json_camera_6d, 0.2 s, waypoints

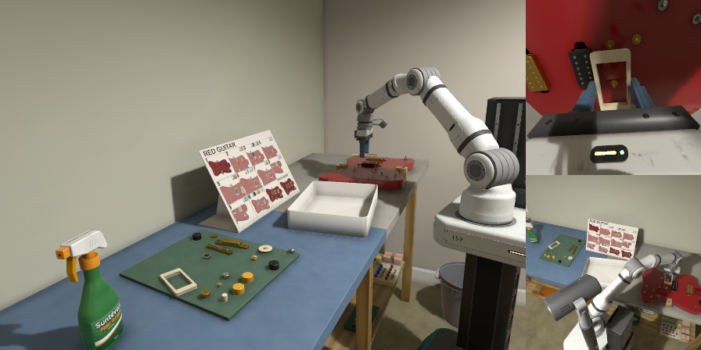R 487 -102 1721, 5 96 26, -53 25 -81, 55. Base. Camera 501, -5 -96 -26
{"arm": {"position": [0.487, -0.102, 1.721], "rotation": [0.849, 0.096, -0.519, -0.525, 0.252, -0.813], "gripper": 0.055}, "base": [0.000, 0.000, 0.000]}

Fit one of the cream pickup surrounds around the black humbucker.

{"arm": {"position": [0.486, -0.102, 1.720], "rotation": [0.849, 0.096, -0.519, -0.525, 0.254, -0.812], "gripper": 0.050}, "base": [-0.020, 0.000, -0.005]}
